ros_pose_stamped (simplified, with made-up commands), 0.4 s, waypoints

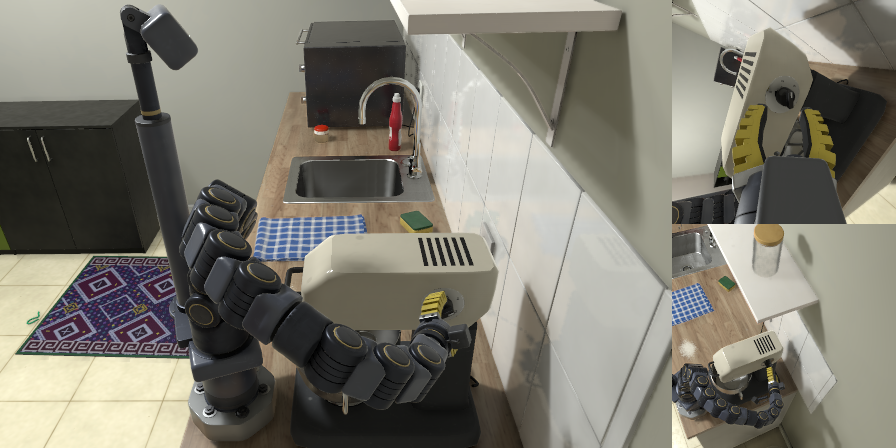R 298 -231 325, 61 71 -36, 11 -52 -85, 38. Camera -9 -699 819, 26 81 -52, 95 -32 -2
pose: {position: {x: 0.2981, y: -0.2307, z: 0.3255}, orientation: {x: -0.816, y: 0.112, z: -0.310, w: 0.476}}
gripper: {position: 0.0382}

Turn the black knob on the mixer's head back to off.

pose: {position: {x: 0.2997, y: -0.2246, z: 0.2972}, orientation: {x: -0.773, y: 0.051, z: -0.383, w: 0.503}}
gripper: {position: 0.0332}
